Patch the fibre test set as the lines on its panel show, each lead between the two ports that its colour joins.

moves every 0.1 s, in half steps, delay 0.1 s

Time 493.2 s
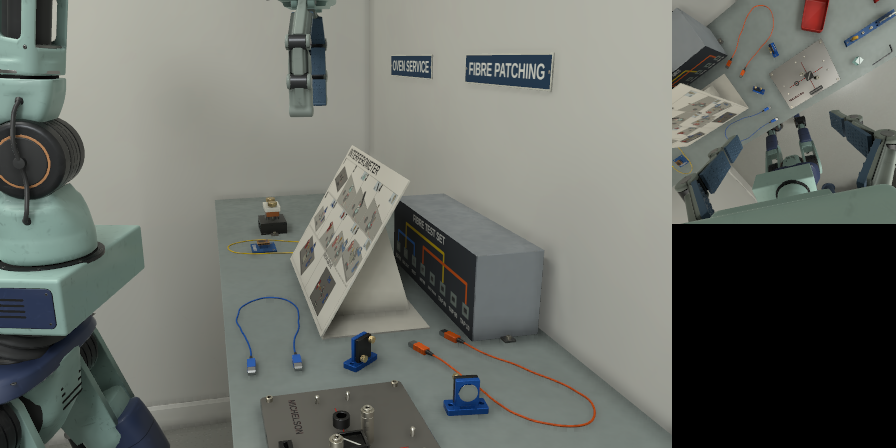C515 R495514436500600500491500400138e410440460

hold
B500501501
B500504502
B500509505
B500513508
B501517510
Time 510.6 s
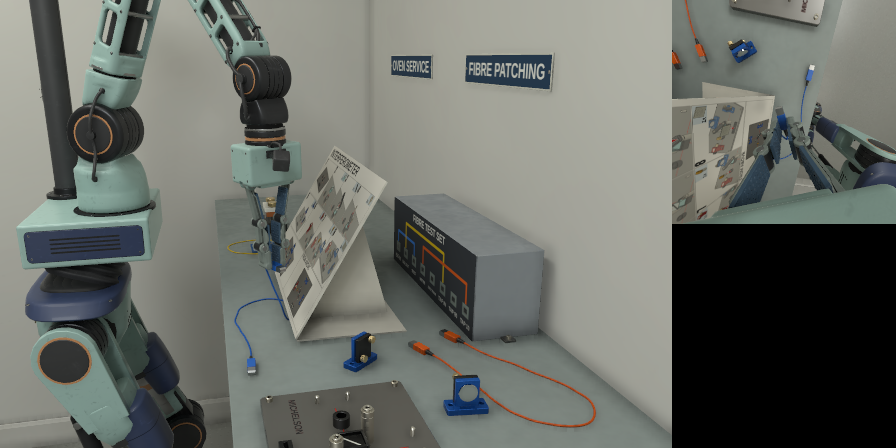C515 R475574488501600500422500438012e427445527

R482446589500466502500
R483452593502466502500
R485458594502466502500
R485464596502466502500
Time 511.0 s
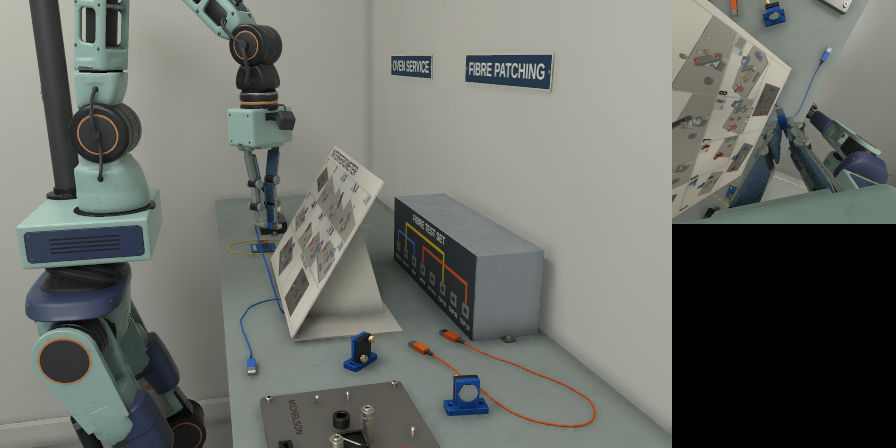C515 R471562507500600499440500420012e406440532

R485470600502466502500
R486478602502466502500
R486486602502466502500
R486494604502466502500
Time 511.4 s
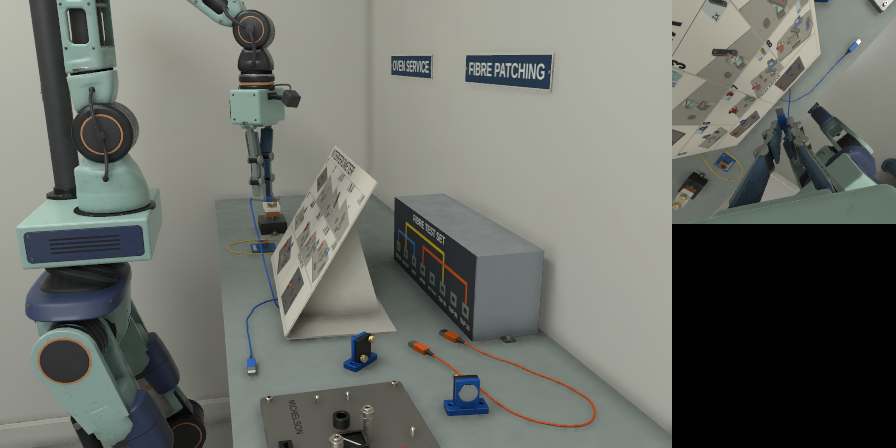C515 R468556529500600499464499407012e394439532

R486500604502466502500
R488506604502468502500
R490512602504470500500
R493518599504472500500
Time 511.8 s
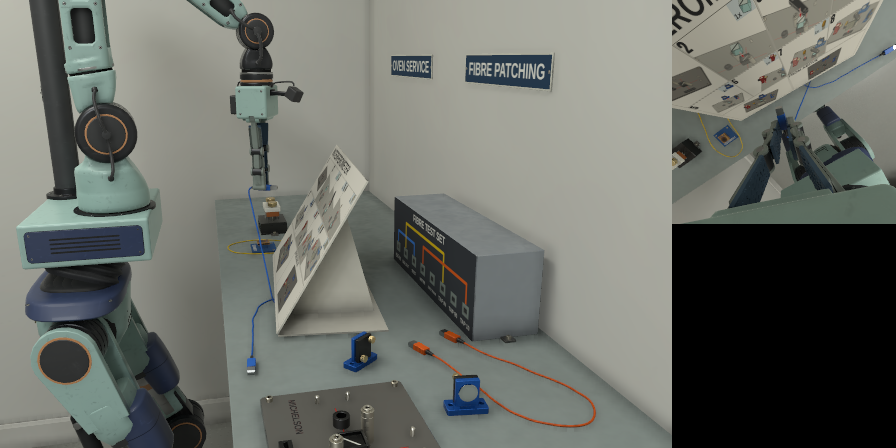C515 R465557552499600499488499401012e393439533

R496520589502474502500
R500518570502480502500
R502514552502488500500
R501506528502494500500
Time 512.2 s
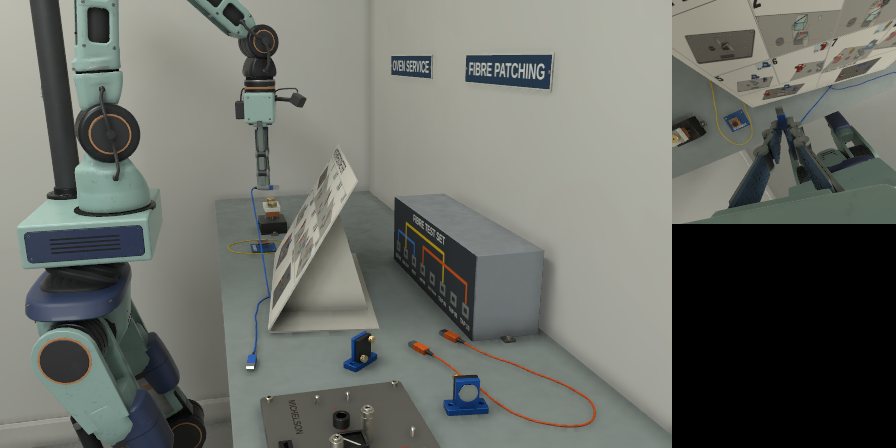C515 R464561569499600499506499400012e400439537

hold
hold
R500500498502500500500
hold
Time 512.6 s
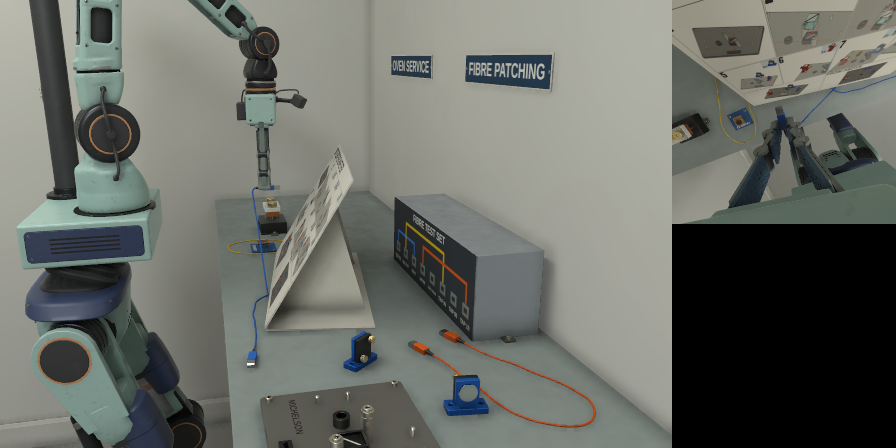C515 R464561572499600500507500400012e402440538

hold
hold
R504494481
R508486461
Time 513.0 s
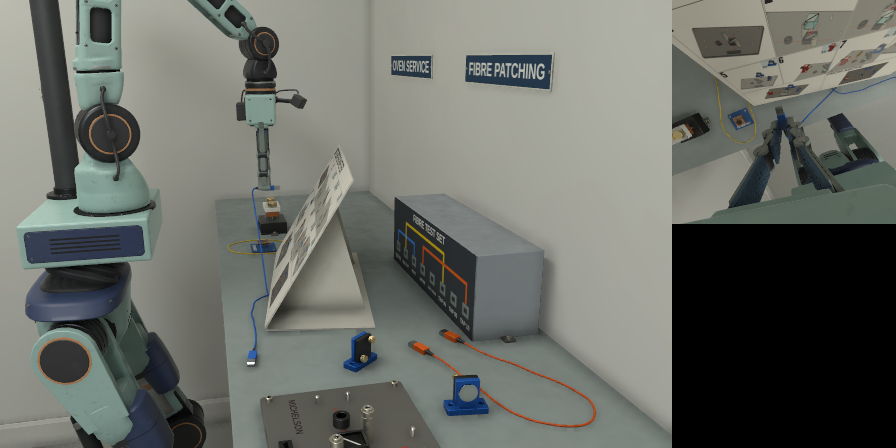C515 R464561571499600500507500400012e402440538

R511478438
R515472422
R518468409
R519464403
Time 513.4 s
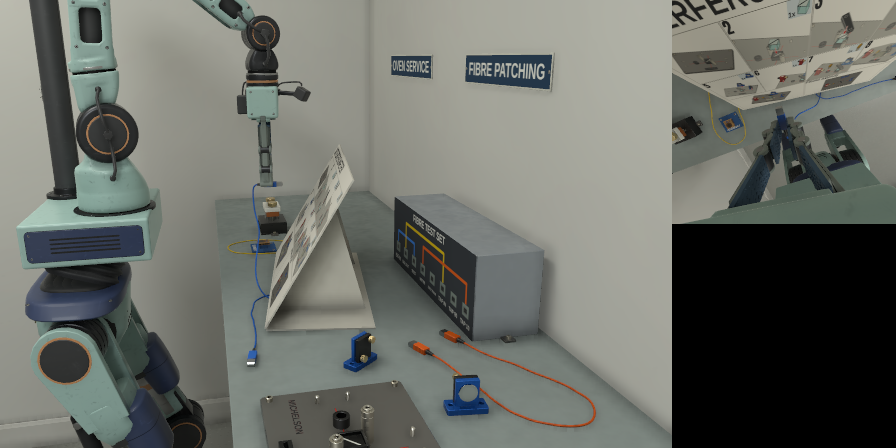C515 R467556557499600501507501400012e397439534

R517456407
R517448420
R511448440
R508450461
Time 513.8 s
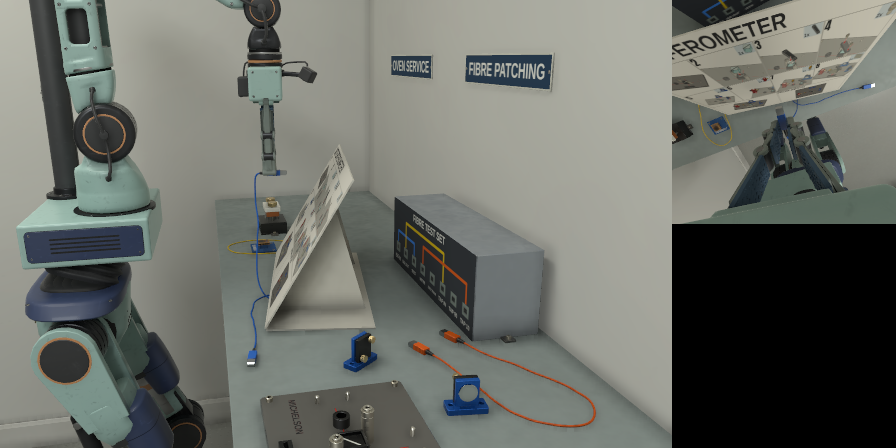C515 R471546538499600501507502400012e392440532

R506450479
R503450488
R501456492
R502464496
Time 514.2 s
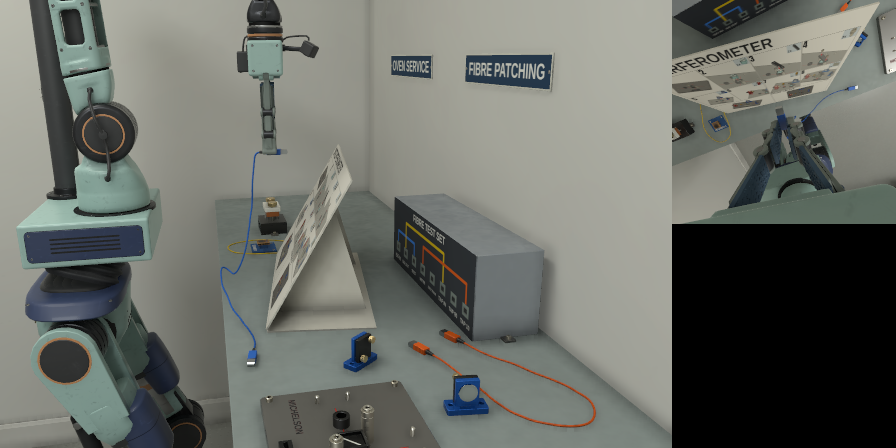C515 R472535533499600501507501400012e388440531

R502480500
hold
hold
hold
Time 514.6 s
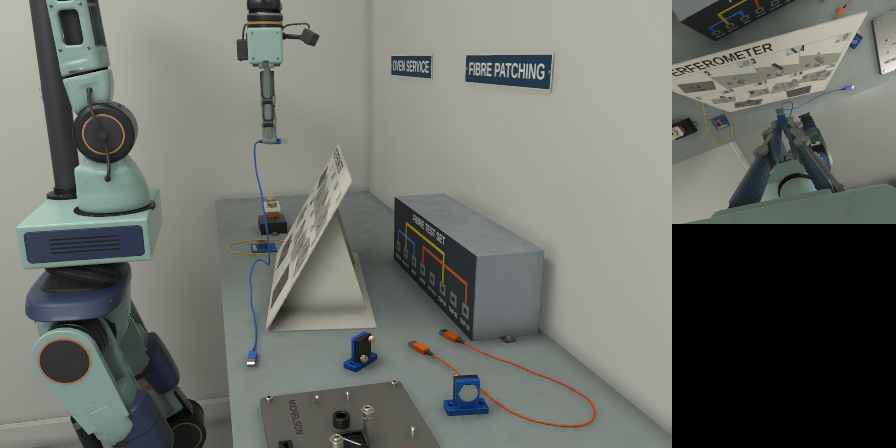C515 R472531533499600500507501400012e387440530

hold
hold
hold
hold
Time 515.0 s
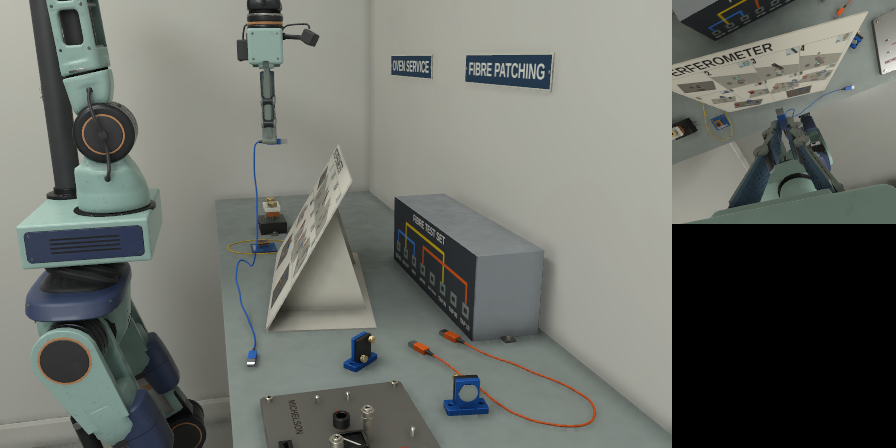C515 R472531533499600501507501400012e387440530

hold
hold
hold
hold
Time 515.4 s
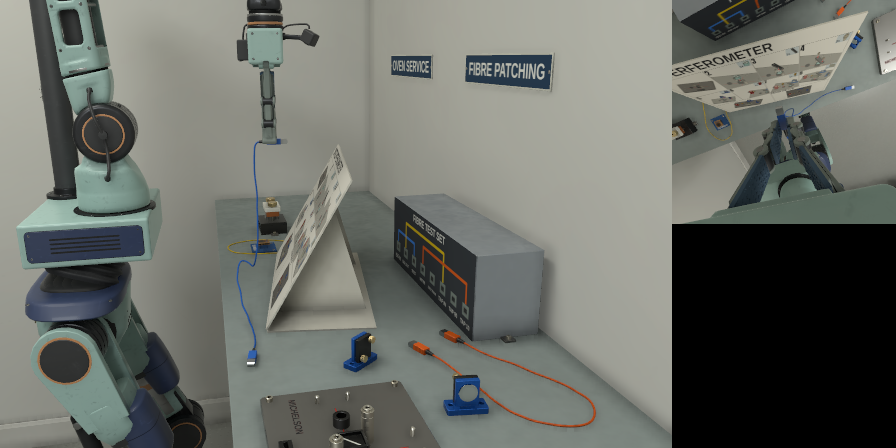C515 R472531533499600501507501400012e387440530

hold
hold
hold
hold
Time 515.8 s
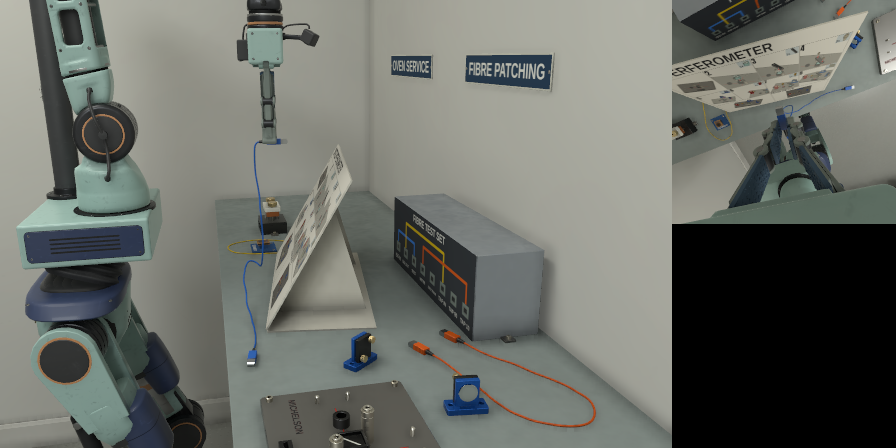C515 R472531533499600501507501400012e387440530

hold
hold
hold
R504500481
